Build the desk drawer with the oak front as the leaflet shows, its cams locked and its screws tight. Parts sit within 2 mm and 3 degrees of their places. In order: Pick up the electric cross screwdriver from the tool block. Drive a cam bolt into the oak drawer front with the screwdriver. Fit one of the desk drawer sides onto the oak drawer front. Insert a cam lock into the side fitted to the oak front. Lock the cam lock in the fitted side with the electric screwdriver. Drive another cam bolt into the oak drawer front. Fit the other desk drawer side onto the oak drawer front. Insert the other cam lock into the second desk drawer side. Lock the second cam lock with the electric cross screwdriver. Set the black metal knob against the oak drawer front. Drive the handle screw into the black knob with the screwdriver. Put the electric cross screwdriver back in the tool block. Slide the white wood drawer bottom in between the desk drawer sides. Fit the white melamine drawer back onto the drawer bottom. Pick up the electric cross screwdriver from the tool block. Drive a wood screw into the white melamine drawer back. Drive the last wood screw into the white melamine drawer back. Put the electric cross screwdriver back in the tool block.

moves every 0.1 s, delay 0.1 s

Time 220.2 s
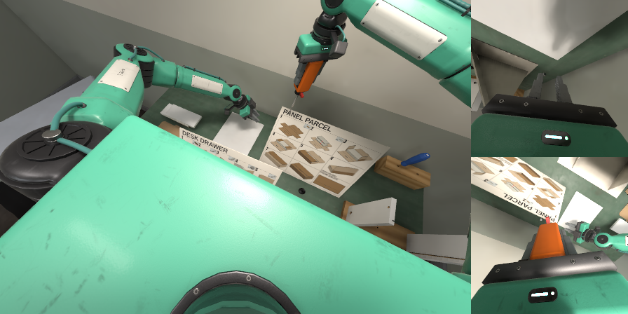C565 R554589361500600500401500483042e614544290 L530672390564577496506500600026e422577362 E528565

L546515503500496502500
L544515503500496502500e549511501
L542513501500496501500e549510499
L539511497500497501500e545511496
L534508493501498501500
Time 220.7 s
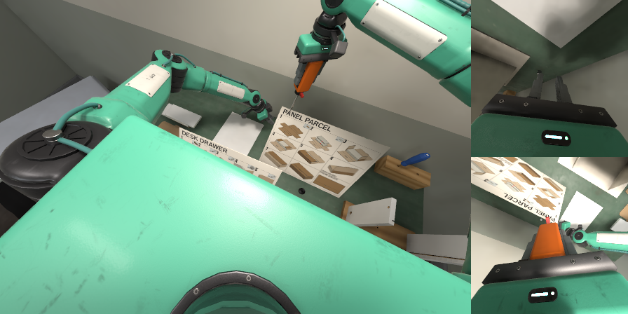C565 R554589361500600500401500483042e614544290 L552680392562578499500501600026e445582363 E528565

L529505489
L526504487
L523503486
L514501491
hold
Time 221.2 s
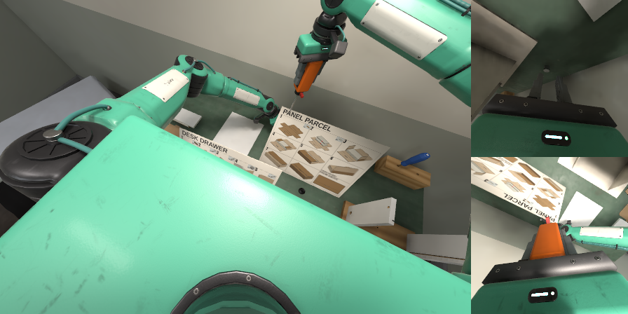C565 R554589361500600500401500483042e614544290 L567683387562579501499500600026e461585361 E528565

hold
L499499498
hold
hold
L508505496500499500500
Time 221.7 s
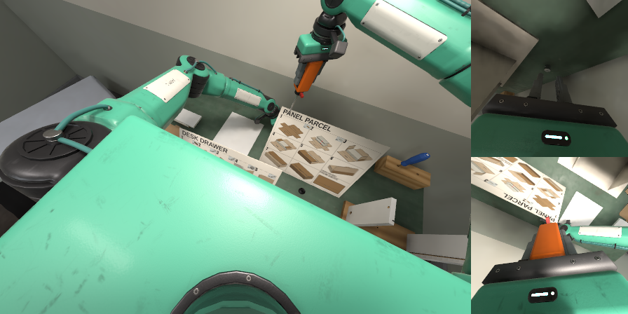C565 R554589361500600500401500483042e614544290 L568683387562579501499500600026e462585361 E528565

L514511493
L511512494
L504509497
L500504499
hold
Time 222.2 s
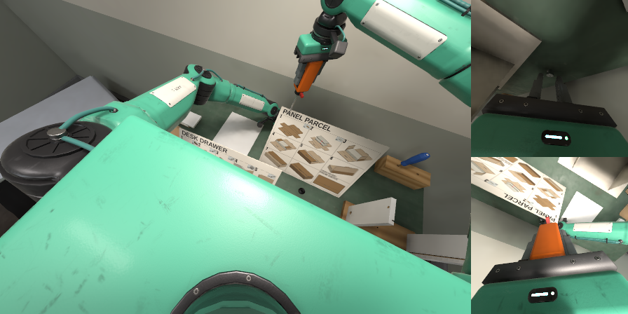C565 R554589361500600500401500483042e614544290 L572689385562579501498500600026e466590358 E528565

hold
hold
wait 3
L499498499
hold
hold
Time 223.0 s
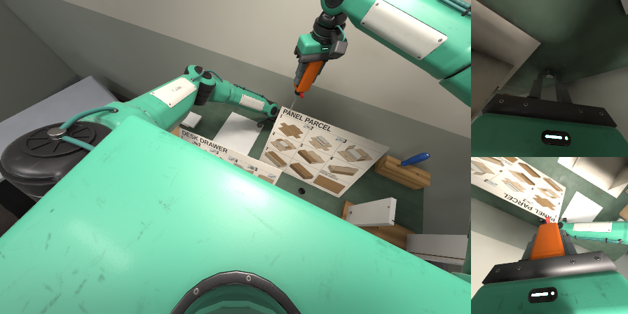C565 R554589361500600500401500483042e614544290 L572689385562579501498500600026e467591357 E528565

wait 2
L500500498
L500501498
L500501498
L500500499
L500500499
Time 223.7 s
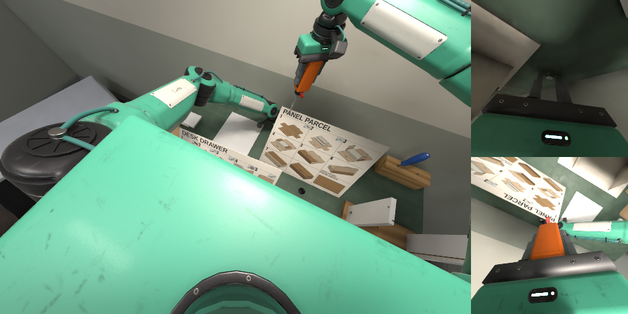C565 R554589361500600500401500483042e614544290 L572690385562579501498500600026e467592357 E528565

L500501499
hold
L499501498
L500498499
hold
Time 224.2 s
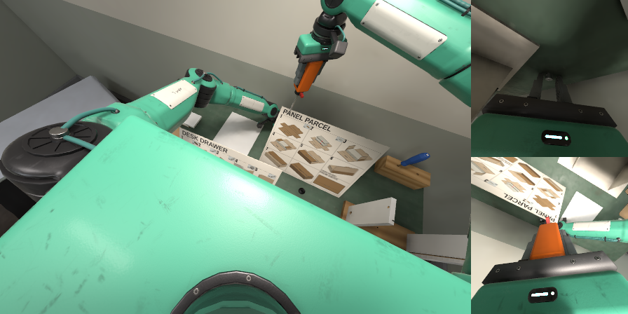C565 R554589361500600500401500483042e614544290 L572691386562579501498500600026e467593357 E528565

hold
L499499498
hold
hold
L499495497
L499493497500500501492
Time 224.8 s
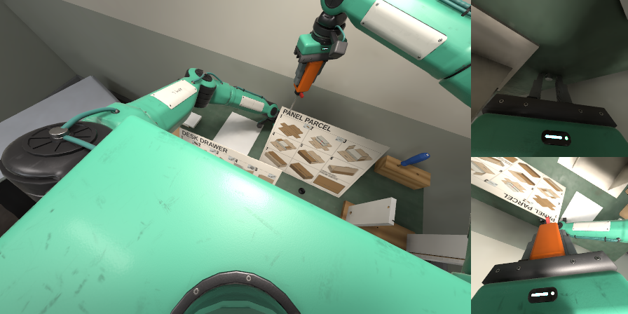C565 R554589361500600500401500483042e614544290 L572690386562579501498500600026e467593357 E528565

L499493498
hold
hold
hold
hold
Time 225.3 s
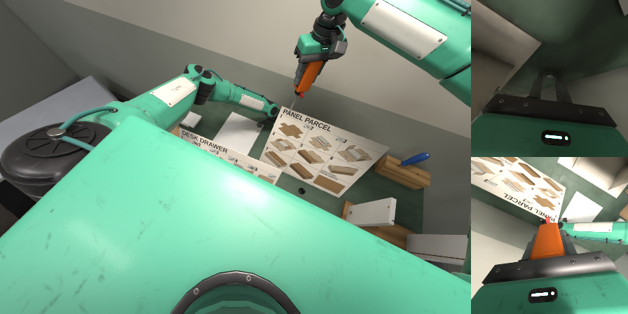C565 R554589361500600500401500483042e614544290 L571689385561579501498500600026e467590358 E528565

L500499499500500500492
hold
L500499498500500500494
hold
hold
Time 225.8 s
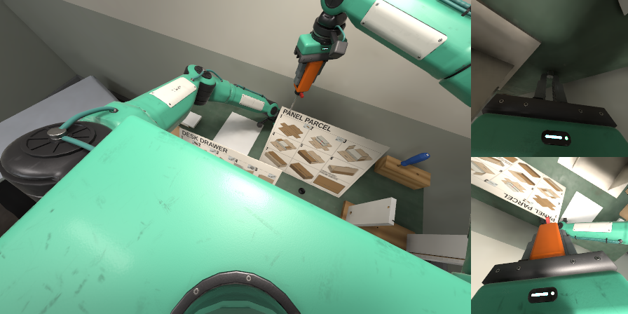C565 R554589361500600500401500483042e614544290 L572689385561579501498500600013e467591358 E528565

hold
L496489500
L490481503
L478481511
L466487516
L459487517
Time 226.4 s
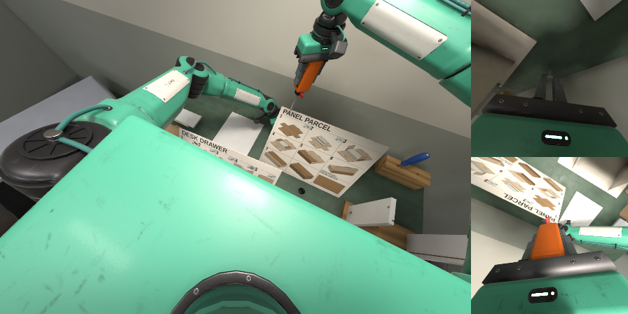C565 R554589361500600500401500483042e614544290 L565683389561579501498500600013e461586361 E528565

L458485512e463491506
L457480505501501500500e461482507
L457476497e459477506
L456474494500500500500
L459475493
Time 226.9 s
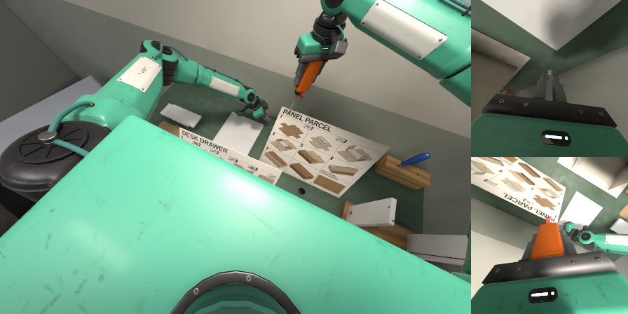C565 R554589361500600500401500483042e614544290 L544675393561579501498500600013e439577364 E528565

L474484495
hold
hold
hold
hold
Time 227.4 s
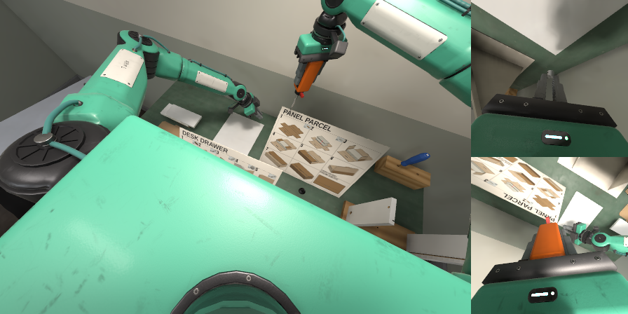C565 R554589361500600500401500483042e614544290 L533669391561579501498500600013e427571364 E528565

hold
L499498498
L499499498
hold
hold
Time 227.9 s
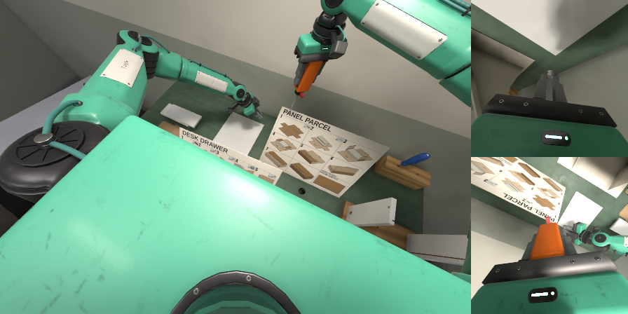C565 R554589361500600500401500483042e614544290 L532669391561579501498500600013e427571364 E528565

hold
hold
L500484498
L500468498
L500454498e493471503
L500446497e491467502
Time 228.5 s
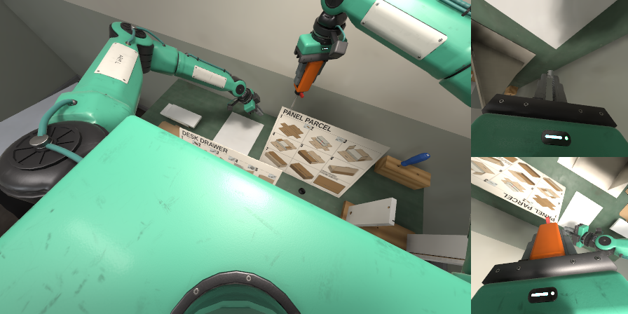C565 R554589361500600500401500483042e614544290 L532660391561579501498500600013e426566365 E528565

L500443498e489467500
L501443498e490471499
Re498500502 L501442498e490473497
L500445498500501500500e491477497
L500455498
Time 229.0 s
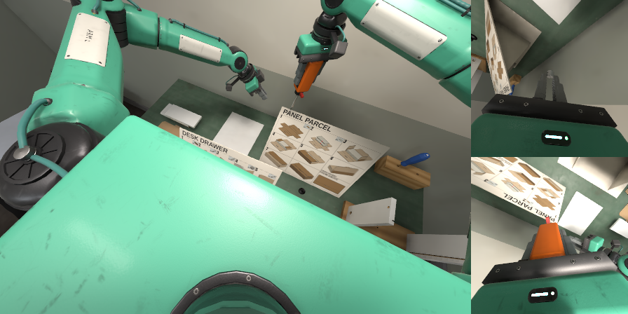C565 R554589361500600500401500483042e614544290 L532633391561579501498500600013e419548364 E528565

L501467498
L501482498
hold
hold
L500499499
hold
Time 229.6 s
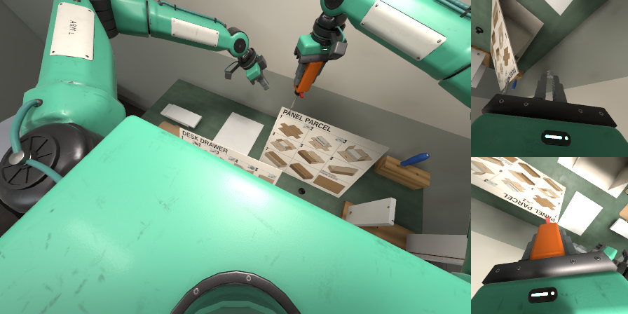C565 R554589361500600500401500483042e614545290 L532619391561579501498500600013e416542363 E528565

B496496500
B489488500
B481480500
B473473500
L502496494 B467466500
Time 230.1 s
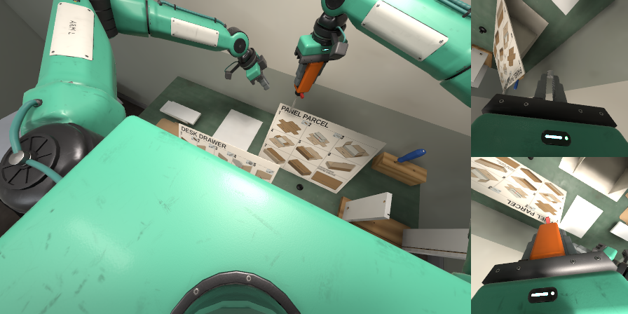C565 R554589360500600499401500483042e615544290 L533620390562579500498501600013e415542363 E528565

B462460500
B458456500
B455453501
B454452501
B453452500
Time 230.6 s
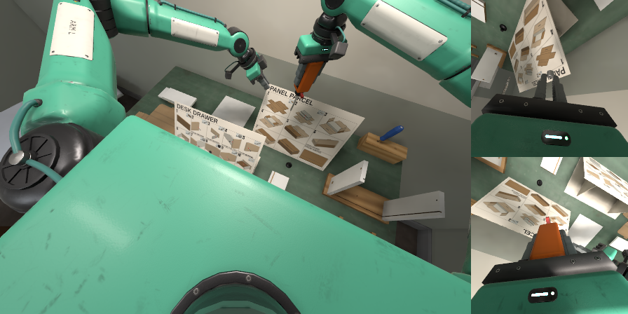C565 R554589361500600500401500483042e613544293 L533619391561579501498500600013e415542366 E528565

B456455500
B460459500
B464462500
B470469500
B477476500
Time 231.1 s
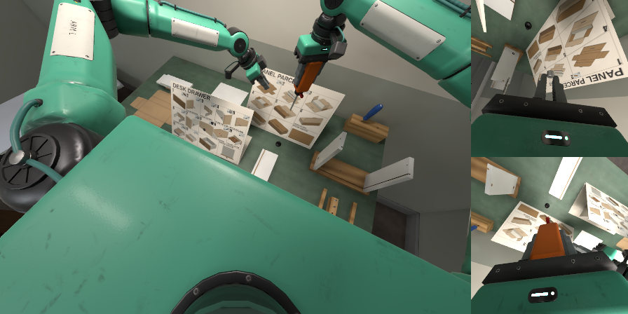C565 R554589361500600500401500483042e613545294 L532619392561579501498500600013e415542366 E528565

B484484500
B492492500
B497494500
B498488500
B496476500
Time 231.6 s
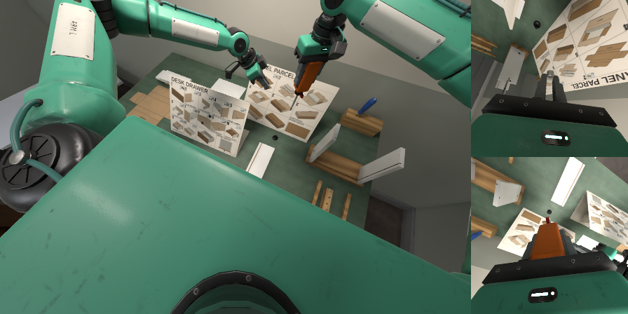C565 R554589361500600500401500483042e614545291 L533619392561579501498500600013e416542364 E528565

B494465500
B492455500
L503497494501500501500 B490447500
B490442500
B489437500
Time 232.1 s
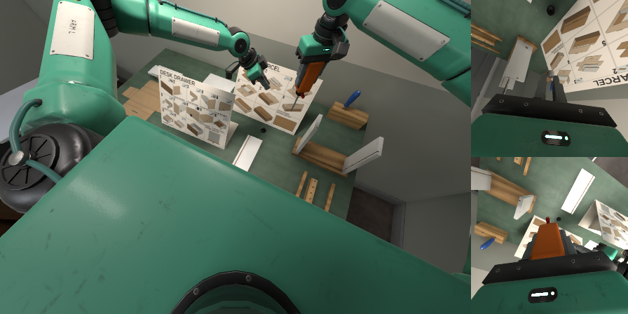C565 R554589361500600500401500484042e612545292 L533619391561579501498500600013e413541366 E528565

B488435500
B488436500
B489438499
B490442500
B491449500
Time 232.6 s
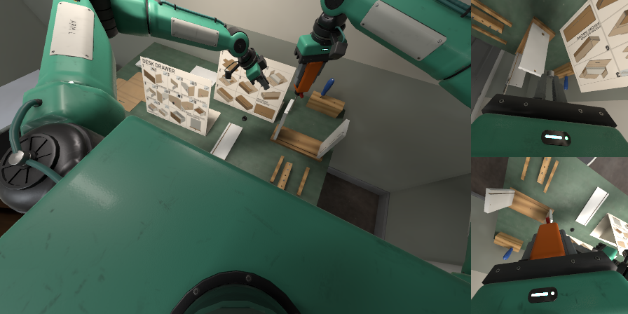C565 R554589361500600500401500483042e611545293 L532619391561579501498500600013e413542366 E528565

B492458500
B494468499
B496478500
B498490500
B502494500
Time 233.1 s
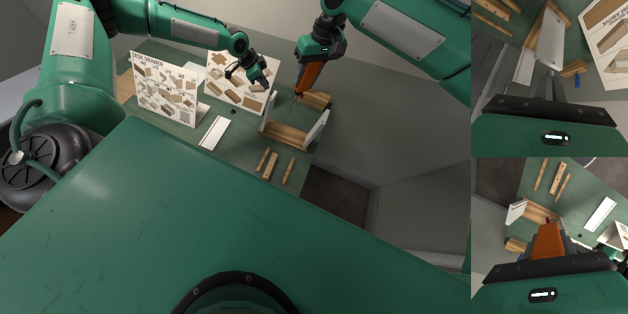C565 R554589361499600500401499483042e613545291 L532619392561579501498500600013e414542364 E528565

B508488500
B515476500
B522466500
B527458500
B530451500
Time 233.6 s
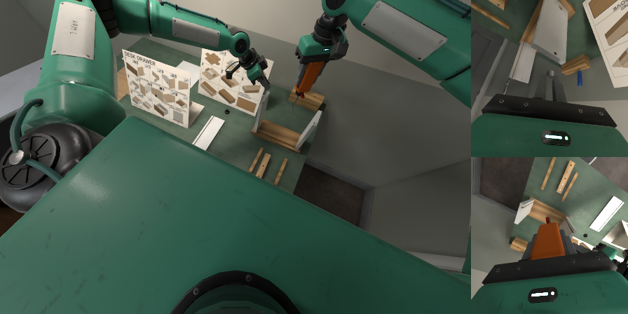C565 R555589361500600500401500483042e617545290 L534619391562579501498500600013e419542363 E528565

B532447500
B534446500
B534447500
B531450500
B527455500
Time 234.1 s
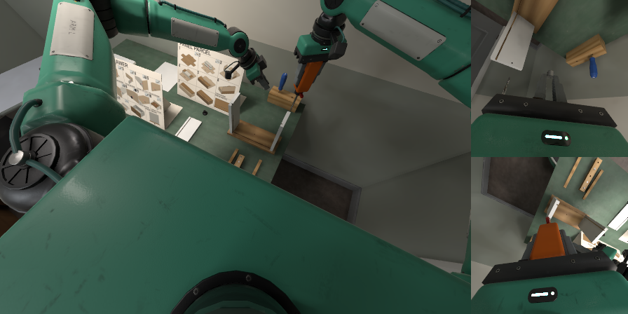C565 R554589361500600500401500483042e611544290 L532619391561579501498500600013e412542363 E528565

L499498498 B524462500
B518472499
B511483499
B504493500
hold
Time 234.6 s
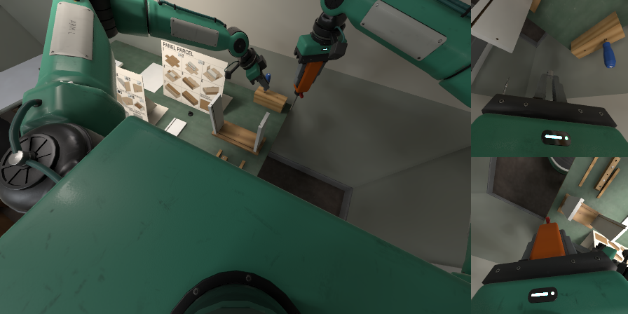C565 R553589361499600500401499483042e612544290 L532619391561579501498500600013e413542363 E528565

hold
hold
hold
hold
hold
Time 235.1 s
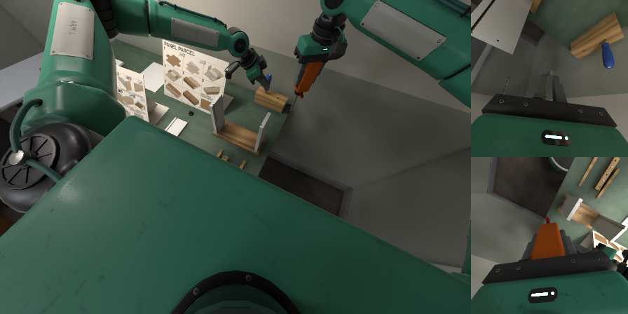C565 R554589361500600500401500483042e614545290 L533619391561579501498500600013e416542363 E528565

hold
hold
hold
L485499500
L468499501
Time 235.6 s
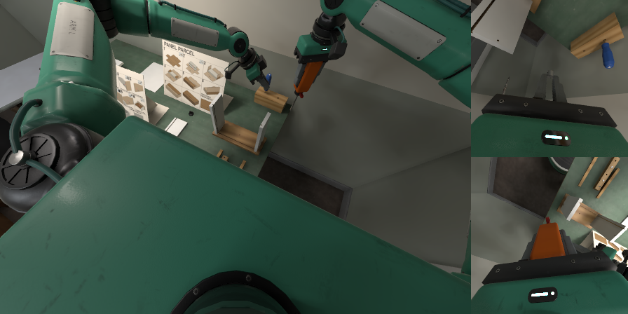C565 R554589361500600500401500483042e614545290 L532619391561579501498500600013e416542363 E528565

L452498503
L443498503501501500500e456506480
L441498504504506499500
L448498503509513499500
L459499502516523498500
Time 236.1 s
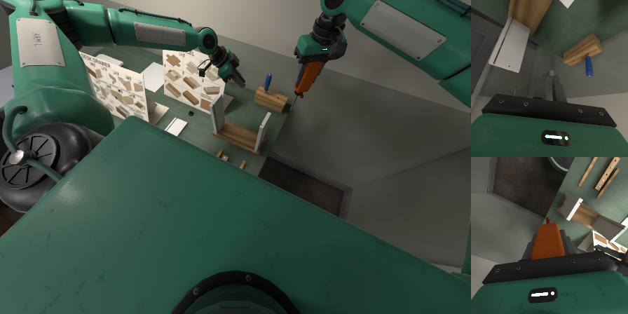C565 R554589361500600500401500483042e615544290 L504619394562578501504496600013e394545353 E528565

L468499501522531497500
L474498501526535496500
L477498500527535496500e487506490
L478498500527534495500
L480498500527534495500
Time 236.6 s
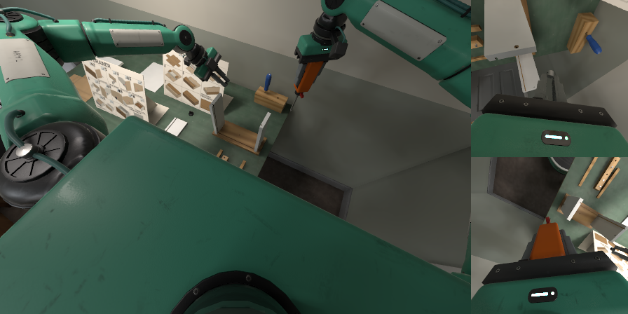C565 R554589361500600500401500483042e615545290 L488619395566575497555455571013e380551343 E528565

L480499499528534495500
L482499500528533494500
L482501500528533493500
L482502499528532493500
L482503500529532493500
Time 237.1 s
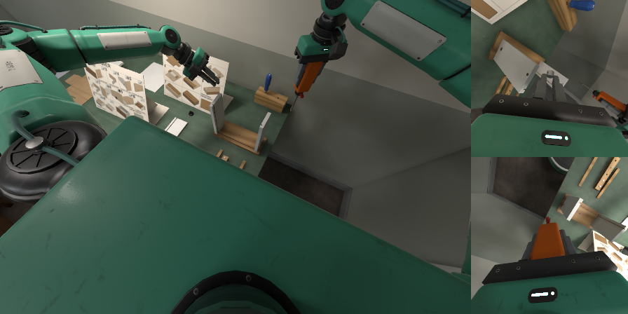C565 R554589361500600500401500483042e615545290 L477620396570571492571429498013e374555338 E528565

L484505500529531493500
L485507500530531492500
L486509499530531492500e499502499
L486512499531531491500
L488513499531530491500
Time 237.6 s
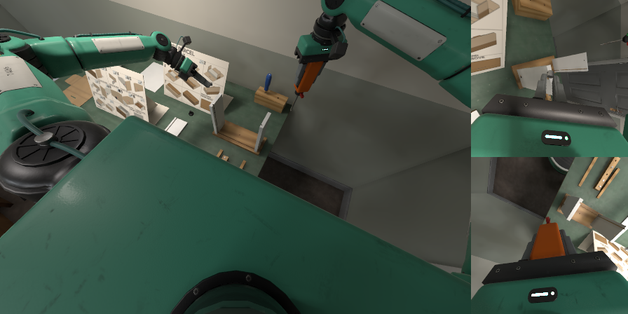C565 R554589361500600500401500483042e615545290 L469624396574566487538443427013e372557335 E528565

L490516499531529491500
L492517499532529490500
L494520499532528490500
L496523498532528489500
L498527498532528489500
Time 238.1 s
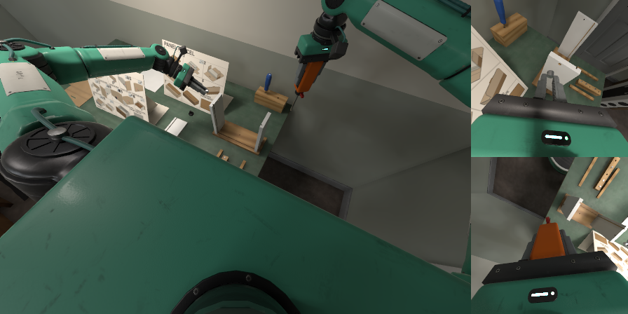C565 R554589361500600500401500483042e615545290 L464634396577561483484493402013e372561335 E528565

L499533498531525489500e513518510
L500545499520515493500e517522512
L501555499508506498500e520533510
L502561498502501500500e521546505
L503560497e521551499
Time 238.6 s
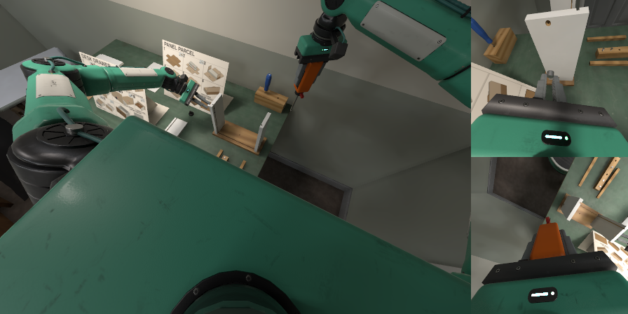C565 R554589361500600500401500483042e615545290 L463658396579558480456530415013e379573339 E528565

L506547495e519546497
L509531494e514532495
L507515495e509519497
Le505508500
L501499498
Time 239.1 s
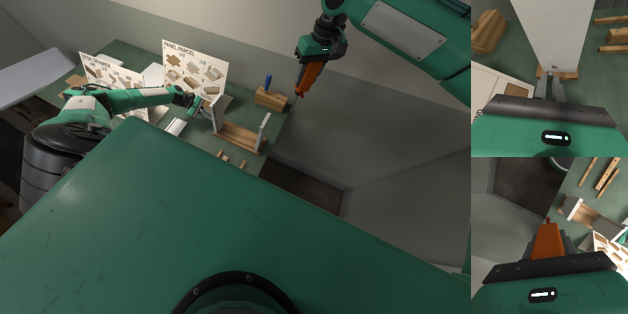C565 R554589361500600500401500483042e615545290 L466677394579558481457530415013e386592337 E528565

hold
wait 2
L501498499
L502498499
hold
hold
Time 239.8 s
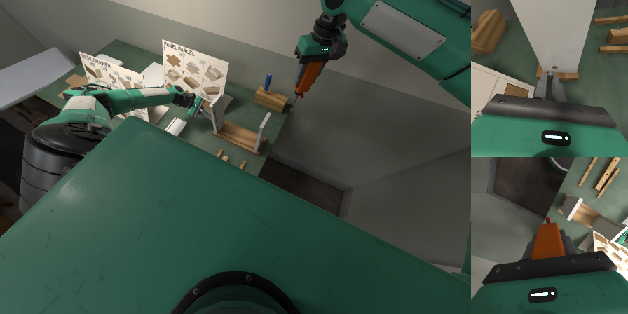C565 R554589361500600500401500483042e615545290 L467677395579558481457530415013e386592337 E528565

hold
L501499498
L502501497
L503503497
L503503497
L503503496500501500500
L503503496
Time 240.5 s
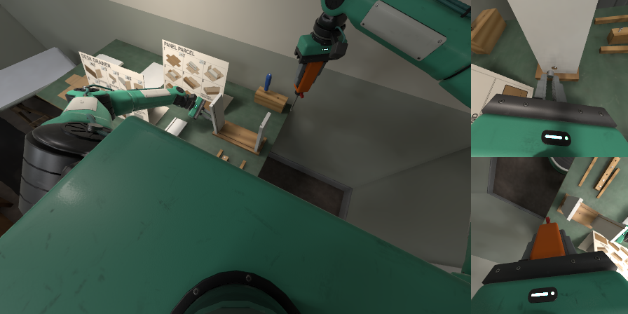C565 R554589361500600500401500483042e615545290 L468679394579558481457530415013e387593337 E528565

L503503496
L503503497
L503503497
L503503496
L503503496
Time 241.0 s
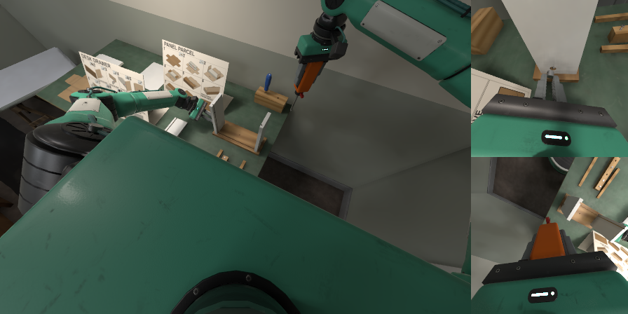C565 R554589361500600500401500483042e615545290 L469681393579558480456530416013e388595337 E528565

L503503496
L503504497
L503504497
L502503498
L501500498
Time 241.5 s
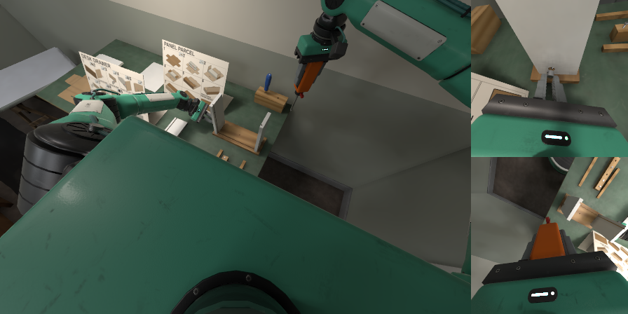C565 R554589361500600500401500483042e615545290 L471684392579558480456530416013e390596337 E528565

hold
hold
hold
L503499497500501500500
L506499496
L506499496500501500500
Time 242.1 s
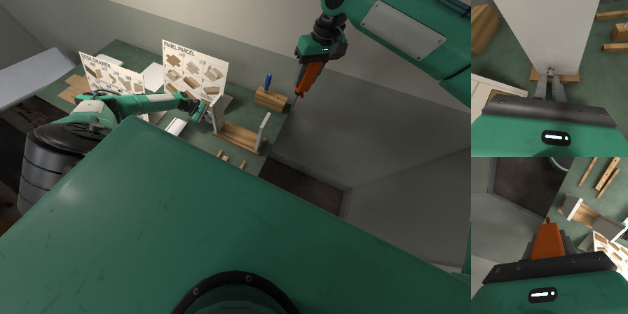C565 R554589361500600500401500483042e615545290 L471684391579558479455530416013e390597337 E528565

L504499497
L503499497
L503499497
L503499497
L504499497
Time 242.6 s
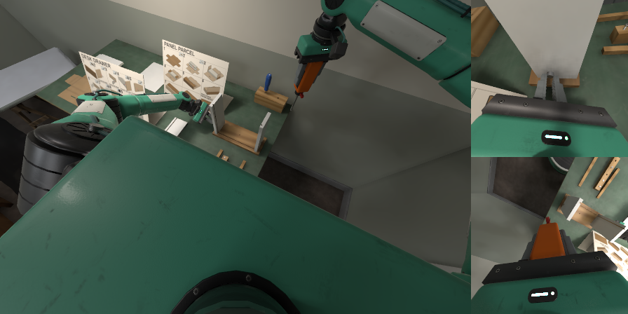C565 R554589361500600500401500483042e615545290 L474684390578558478455530416013e391597337 E528565

L503500498
L501501498
hold
hold
hold
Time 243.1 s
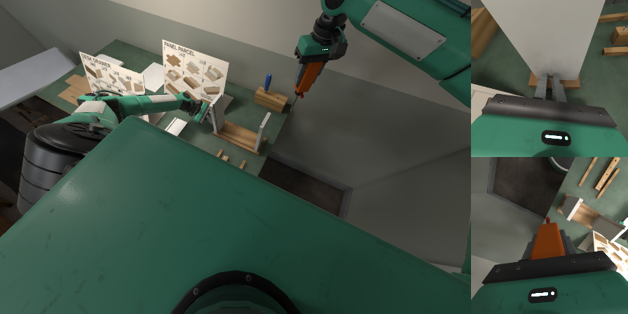C565 R554589361500600500401500483042e615545290 L474684390579558478455530416013e391598337 E528565

L501500498500500501514
L501500498500500501507
hold
hold
L500498499
L496498501
